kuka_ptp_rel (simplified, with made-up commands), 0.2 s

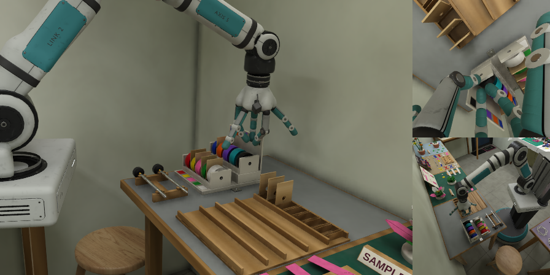R joints -16 29 88 6 61 -96, 627 188 147, 2 11 -99, -33 94 9, 13, tips 0 -15 147, 110 -36 132, 9 12 147, -8 12 147, -112 -37 129. Torso joints 593. Base. Camera 300 -808 448, 19 94 -28, 98 -18 4

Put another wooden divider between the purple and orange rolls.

PTP_REL {A1 4.16, A2 -0.16, A3 0.45, A4 0.05, A5 -0.39, A6 -4.79}
